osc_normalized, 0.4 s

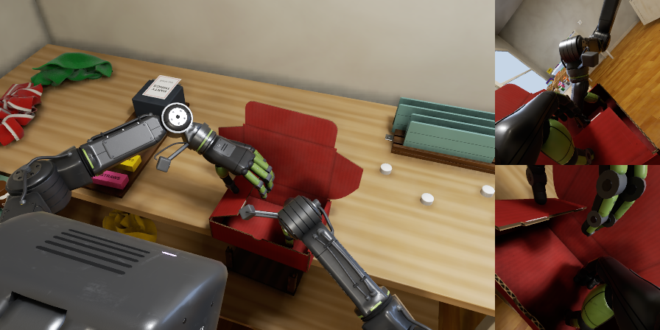R 532 -26 818, 0 0 -100, 98 22 0, 50, tips 15 14 124, 21 78 126, 4 79 125, -12 80 121, -28 81 109. L 536 79 922, 10 -36 -93, 11 93 -35, 64, tips 16 -7 124, 21 -86 125, 4 -86 125, -13 -87 122, -27 -89 109. Base. Camera -30 -163 1618, 65 28 -71, 38 -93 -2

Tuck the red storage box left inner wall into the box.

[0.000, 0.000, 0.000, 0.000, 0.000, 0.000, -0.12, 0.000, 0.000, 0.000, 0.005, 0.007, -0.005, 0.000, 0.000, 0.000, 0.000, 0.000, 0.000, 0.000, 0.000, 0.000, 0.010, -0.055, -0.093, 0.056, -0.109, -0.170, -0.31, 0.000, 0.000, 0.000, 0.000, 0.000, 0.000, 0.000, 0.000, 0.000, 0.000, 0.000, 0.000, 0.000, 0.000, 0.000, 0.000, 0.000, 0.000]
